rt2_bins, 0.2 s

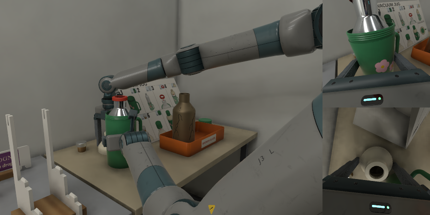R 790 -341 18, 0 0 -100, -99 14 0, 126. L 705 -258 91, 59 -77 -24, -80 -61 0, 109. Camera 295 502 387, 31 -93 -21, -95 -31 0

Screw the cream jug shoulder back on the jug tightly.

0 128 128 128 128 128 128 4 128 128 128 128 128 128 58
